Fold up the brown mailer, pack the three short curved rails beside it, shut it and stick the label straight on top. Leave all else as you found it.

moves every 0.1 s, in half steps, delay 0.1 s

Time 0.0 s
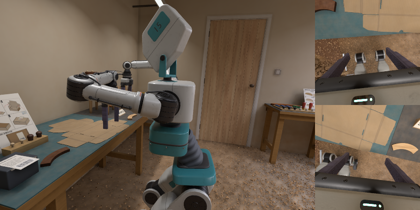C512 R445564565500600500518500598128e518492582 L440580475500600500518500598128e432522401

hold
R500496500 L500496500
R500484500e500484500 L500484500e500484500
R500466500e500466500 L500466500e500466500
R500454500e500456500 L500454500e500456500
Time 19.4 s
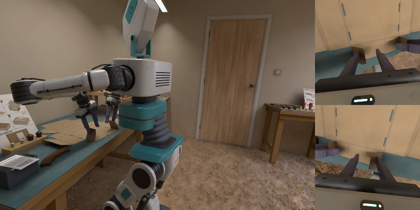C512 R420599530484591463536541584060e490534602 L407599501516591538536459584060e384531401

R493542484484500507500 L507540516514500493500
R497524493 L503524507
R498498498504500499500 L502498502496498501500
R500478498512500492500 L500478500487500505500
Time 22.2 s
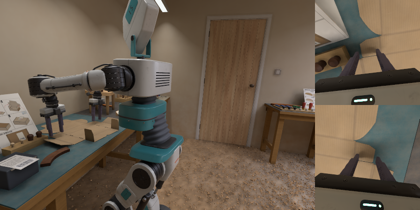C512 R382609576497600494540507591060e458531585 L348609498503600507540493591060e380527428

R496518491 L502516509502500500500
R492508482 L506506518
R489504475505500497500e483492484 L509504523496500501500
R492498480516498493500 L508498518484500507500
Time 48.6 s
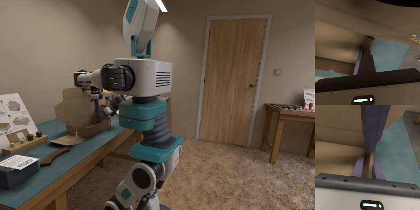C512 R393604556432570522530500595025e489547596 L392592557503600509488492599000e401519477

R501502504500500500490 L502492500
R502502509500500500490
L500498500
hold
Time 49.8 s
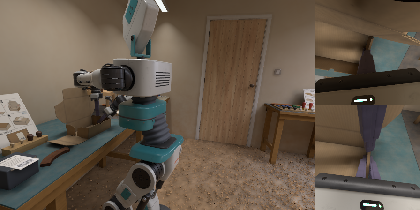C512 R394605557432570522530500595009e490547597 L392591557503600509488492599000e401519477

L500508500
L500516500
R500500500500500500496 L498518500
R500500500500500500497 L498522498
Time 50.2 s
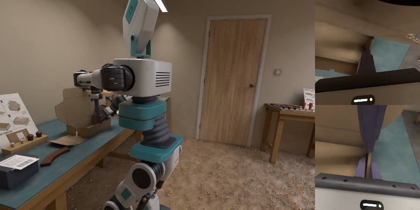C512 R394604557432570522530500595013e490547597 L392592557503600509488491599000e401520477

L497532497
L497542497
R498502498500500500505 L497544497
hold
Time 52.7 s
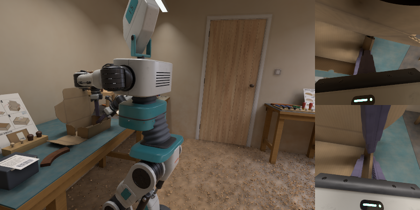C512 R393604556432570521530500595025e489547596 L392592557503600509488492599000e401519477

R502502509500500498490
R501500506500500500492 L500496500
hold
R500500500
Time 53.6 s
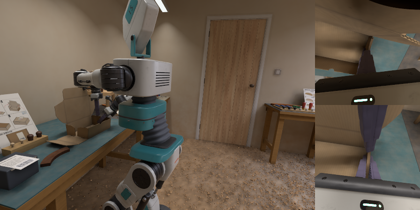C512 R394605557433571522531500595009e490547597 L392590557503600509488492599000e401518477

L500508500
R500500500500500500497 L500516500
R500500500500500500496 L498518500
R500502500500500500496 L498522498
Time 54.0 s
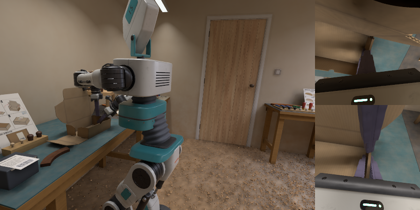C512 R394604557433571521530500595014e490547597 L392592557503600509488491599000e401519477

R500502500500500500504 L497532497
R500502500500500500510 L497542495
R498502498500500500505 L497544497
hold
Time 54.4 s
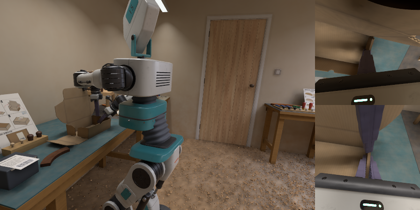C512 R394604557432570521530500595016e490547597 L392592557503599510488490599000e401520476

hold
hold
hold
hold
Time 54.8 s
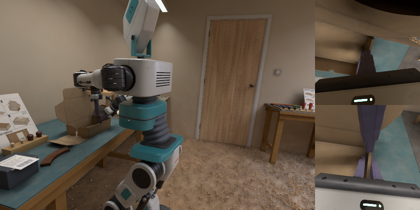C512 R394604556432570522530500595015e490547597 L392592557503599510488490599000e401520476

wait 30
R498504502500500498497
R498504502500500498496
R498504502500500500509
hold
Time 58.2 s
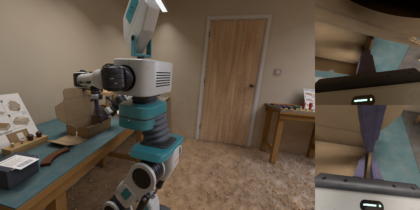C512 R394604557432570521530500595015e490547597 L392592557503599510488490599000e401520476

hold
hold
hold
hold
L498518498
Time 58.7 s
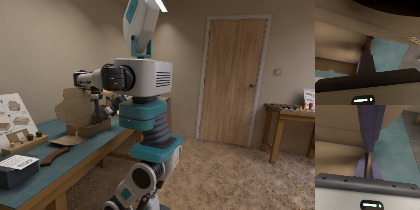C512 R394604557432570522530500595015e490547597 L392592557503599510488490599000e401520476

L500496500
L502492502
L502494500
L500498500
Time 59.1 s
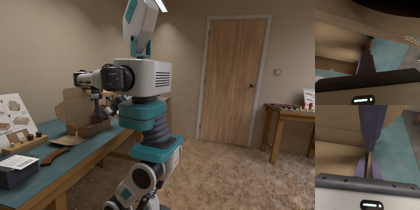C512 R394605557432570522530500595015e490547597 L392591557503600509488492599000e401519477

L498500500
R500502502500500500497
hold
hold
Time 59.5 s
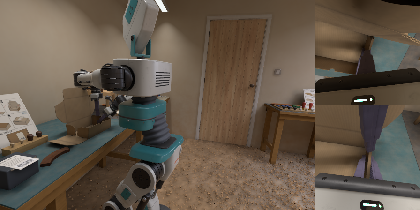C512 R394604557432570521530500595015e490547597 L392590557503600509488492599000e401519477

hold
hold
R500500500500500498497
hold
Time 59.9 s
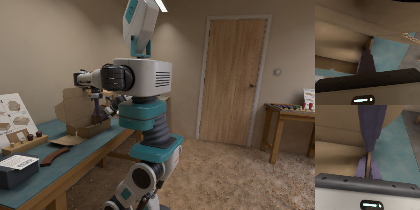C512 R394605557432570521530500595010e490547597 L392591557503600509488492599000e401519477

R500500498500500500497
hold
hold
hold
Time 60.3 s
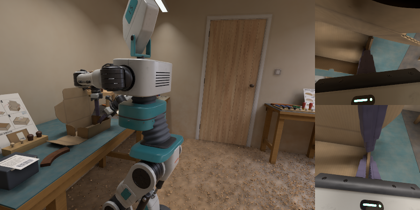C512 R394604557433571522530500595009e490547597 L392591557503600509488492599000e401519477

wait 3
R500500498
R501498496
R501498496
hold
R500500500
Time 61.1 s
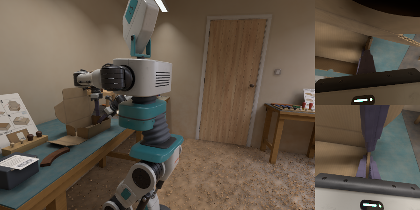C512 R394604556433571522530500595009e489547597 L392591557503600509488492599000e401519477

hold
L500504500
L500510500
L498516498
L498518498
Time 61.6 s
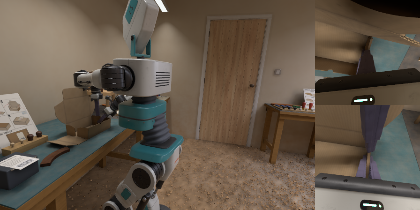C512 R394605556433571521530500595009e490547597 L392591557503600509488491599000e401519477

L497524497
L495534495
L495540495
hold
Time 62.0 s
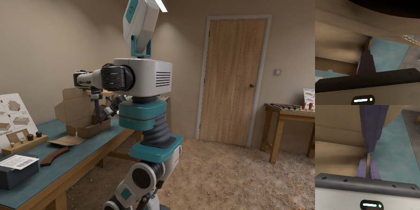C512 R394605556433571522530500595009e490547597 L392592557503599510488490599000e401520476

hold
hold
hold
hold
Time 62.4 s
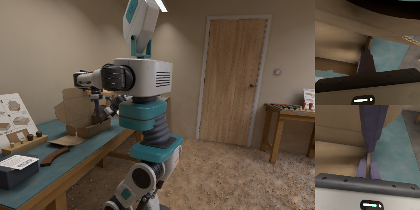C512 R394605556433571522530500595009e490547597 L392592557503599510488490599000e401520476

hold
hold
L495544495
L493550494
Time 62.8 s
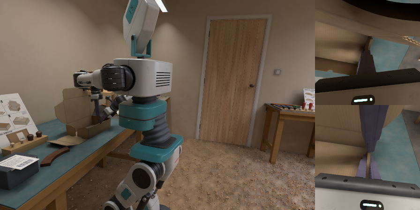C512 R394605556433571522530500595009e490547597 L392592557503599510488490599000e401520476

L493554494
L493558492
hold
L493558494
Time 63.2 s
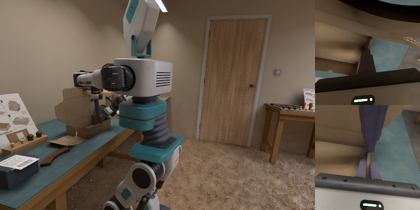C512 R394605556433571522530500595009e489547597 L392592557503599510488490599000e401520476

hold
hold
hold
hold
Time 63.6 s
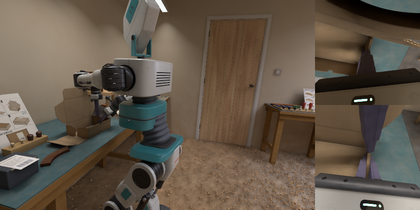C512 R394605556433571522530499595009e489547597 L392592557503599510488490599000e401520476

hold
hold
hold
hold
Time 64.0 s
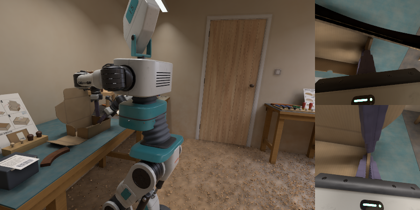C512 R394605556433571522530500595009e490547597 L392592557503599510488490599000e401521476

hold
hold
R500498500500502500495 L495516497
L498482491496498501540e493480496
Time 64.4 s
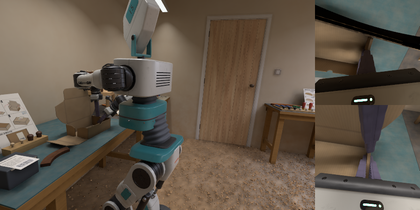C512 R394605556433571522530500595009e489547597 L392592556503599509488491599000e401520476

L498462463498488500540
R502498500500500500500 L503456429501478496540
R500502500 L492474406501472496540
R500508500 L475490396501468494540
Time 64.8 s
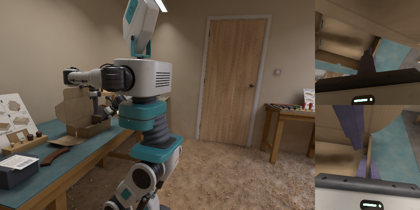C512 R394604556433571522530500595009e490547597 L391585540503599510471491595030e389516461

R500508502 L468498393499466494540e448498390
R499504504 L467502390499468494531e460496393
R500504508 L465504390499468494500e469498389
R500504510 L465504390499466494500
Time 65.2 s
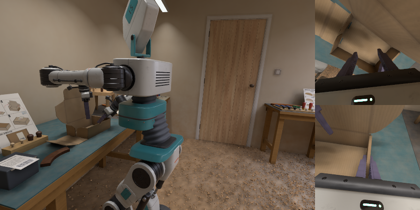C512 R394605557432571521530500595009e490547597 L384585519504599512450492586071e380516436

R498504510 L464502392499466494500
R498504510 L464500392499468494500
R498504510 L464504392499468494500
R498504510 L466506392499468494500e516496391
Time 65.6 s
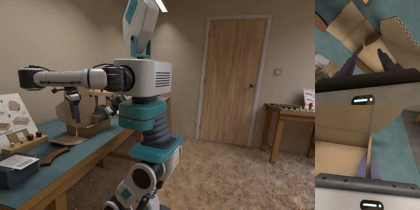C512 R393605558432571521530500595009e491547597 L377585495505599514430494571071e379517411

R500504510 L466514394499468496500
R500504510 L465526396499468496500
R498504508 L468540401499468494500
L469550405499468494500
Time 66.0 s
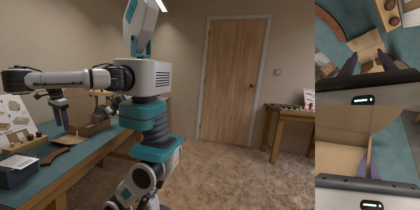C512 R393605560432571521530500595009e492546598 L369591471506599515414497551071e386518389

L474568421499468496500
L482584443499468496500
L490578471503476497500
L497556495507490497500e505512495
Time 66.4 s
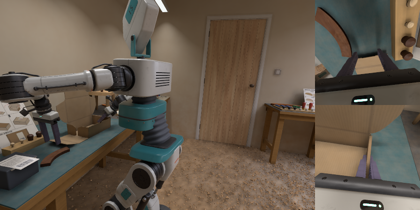C512 R393605560432571521530500595009e492546598 L365607458506598518405500530071e392523380

L503530513507498497500
L507510526509500498500
L509498524517502496500
L507492516531502488500
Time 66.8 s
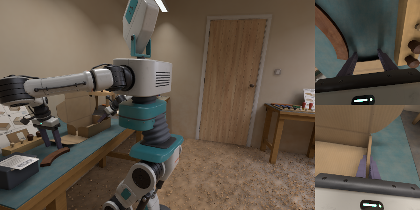C512 R393605560432570522530500595009e492546598 L367611462508596526405500530071e392524379

L504484511537500488500
L503476513533500491500
L502472517520508500500
R500504500 L502470517509522514500
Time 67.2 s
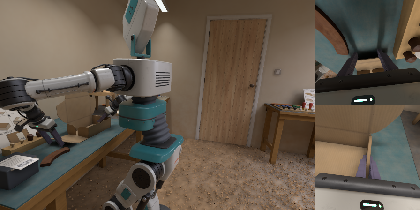C512 R393604560432570522531500595009e492546598 L367606465514587547405498532071e397525373

L505470513504540529500
L508474512503554542500
L507476516506562548500
L506476520505564550490
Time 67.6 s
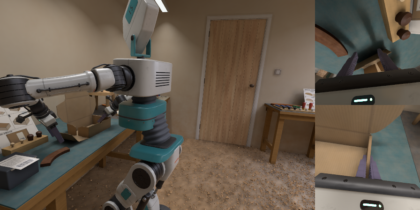C512 R393605560432570521530500595009e492546598 L369599469504588546434467568071e398523372

L506476528503566550500
L508474541503566550500e489492512
L511474552506562546500
L516474557505558544500
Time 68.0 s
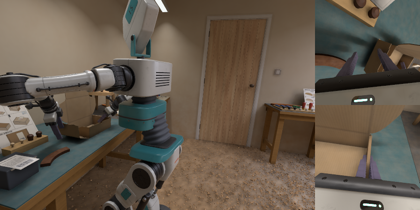C512 R393605560432570521529500596009e492545598 L370593476494587549482451585071e397522373

L519476563504554540500
L519480572503548533500
L521492574501532523500
L522504570502512511500
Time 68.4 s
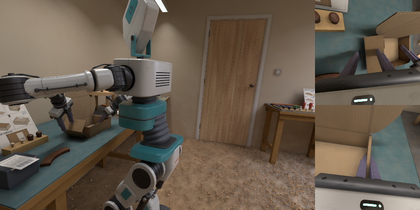C512 R393605560432570521529500596009e492545598 L373589491490584554524450583061e391524381

L522516566501500506500
L522524566504492511491e475522560
L519522555507488516500e485530550
L513514536508486518500e496534530
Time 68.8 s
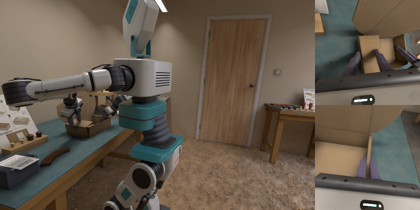C512 R393605560432570521530500596009e492546598 L378592505480581556527450582052e386529393

L507516516501486523500
L503520507486486528500
L503526505475488531500
L502528500472490533487
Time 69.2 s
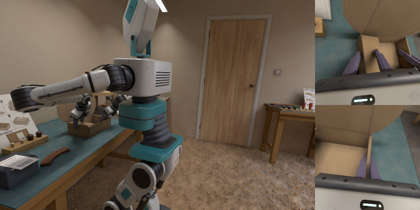C512 R393604561432570522530499595009e492545598 L378594507457578546528463589052e384535405

L499534496472492533500e495524589
L495534493471494531476e500520586
L494534490472496527500e505518573
L495540487475498521460e509518555
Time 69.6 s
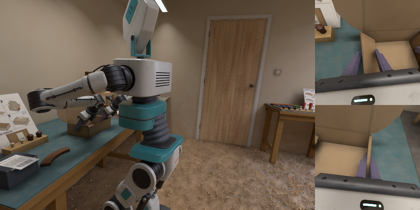C512 R393605561432570522530500595009e492546598 L378602505435572525530494595029e383540423

L497534485483500513472
L499524487493500503490
L500518490499500496493
L500510492499500496494
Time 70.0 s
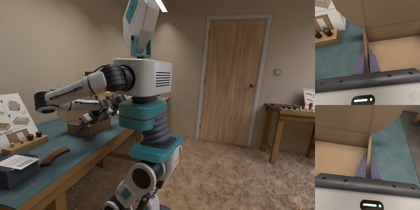C512 R393605561432570522531500595009e492546598 L377603503432569522530500595013e384541426

L499506494499500496494
L499502496498498498494
L500502500498498498495
hold
